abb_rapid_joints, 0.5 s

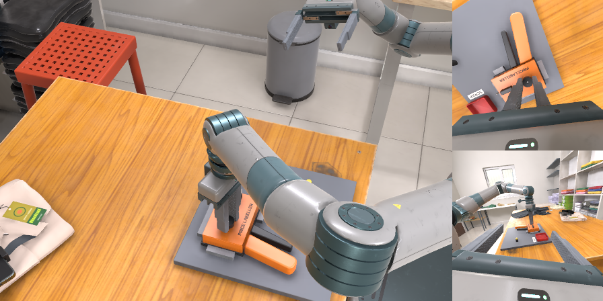R joints 40 40 -17 118 -62 63 -20, 520 -95 215, 2 100 -9, 96 -4 -26, 128. L joints -52 125 50 109 -73 76 -150, 555 374 70, 0 0 -100, 23 97 0, 26. Torso joints 519. Camera 283 1009 1006, 27 -63 -72, -93 -38 -2
T_ROB_R: MoveAbsJ [39.9,40.0,-17.3,118.4,-62.5,62.7,-19.6], vmax, fine, tool0;
T_ROB_R: g_MoveTo 128.0;
T_ROB_L: MoveAbsJ [-52.0,124.5,49.5,108.7,-73.1,76.5,-149.6], vmax, fine, tool0;
T_ROB_L: g_MoveTo 25.9;
Set_torso [518.6];

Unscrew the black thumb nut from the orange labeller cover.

T_ROB_L: MoveAbsJ [-49.2,126.2,45.0,108.5,-71.2,74.0,-102.0], vmax, fine, tool0;
T_ROB_L: g_MoveTo 15.8;
